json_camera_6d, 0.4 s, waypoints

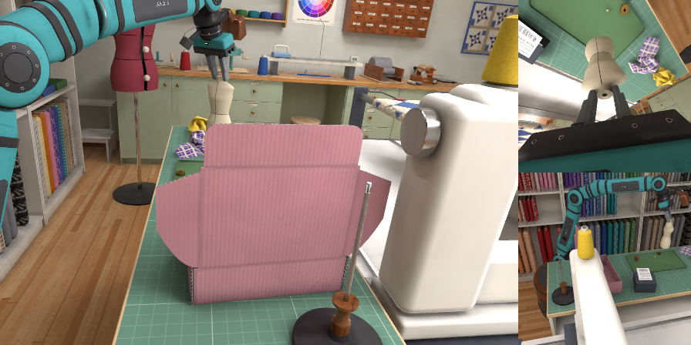R -113 -283 1093, 14 73 67, -86 -25 45, 28. Camera 487, 8 -93 -37
{"arm": {"position": [-0.113, -0.283, 1.093], "rotation": [-0.497, 0.635, -0.592, -0.857, -0.252, 0.449], "gripper": 0.028}}

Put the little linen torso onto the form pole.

{"arm": {"position": [-0.053, -0.310, 0.944], "rotation": [-0.639, 0.586, -0.498, -0.742, -0.300, 0.599], "gripper": 0.000}}
